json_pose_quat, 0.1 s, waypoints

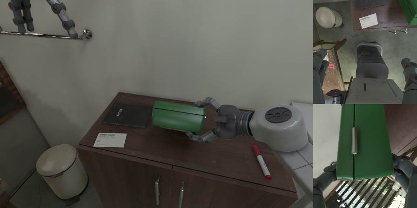R 601 -263 990, 35 81 -47, -73 -8 -68, 76, tips 0 -47 145, 12 46 147, -12 46 146. L 482 90 1265, 0 0 -100, 0 -100 0, 126, tips 0 75 145, 12 -74 147, -12 -74 147. Camera 176 -311 1371, 73 31 -61, 37 -93 -2
{"right": {"position": [0.601, -0.263, 0.990], "rotation": [0.510, -0.733, 0.444, 0.073], "gripper": 0.076, "thumb": [0.000, -0.047, 0.145], "index": [0.012, 0.046, 0.147], "middle": [-0.012, 0.046, 0.146]}, "left": {"position": [0.482, 0.090, 1.265], "rotation": [0.000, -1.000, 0.000, 0.001], "gripper": 0.126, "thumb": [0.000, 0.075, 0.145], "index": [0.012, -0.074, 0.147], "middle": [-0.012, -0.074, 0.147]}}

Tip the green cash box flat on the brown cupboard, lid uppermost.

{"right": {"position": [0.547, -0.271, 0.945], "rotation": [0.588, -0.725, 0.359, -0.029], "gripper": 0.061, "thumb": [0.000, -0.014, 0.139], "index": [0.012, 0.016, 0.142], "middle": [-0.012, 0.016, 0.142]}, "left": {"rotation": [0.000, -1.000, 0.000, 0.000]}}
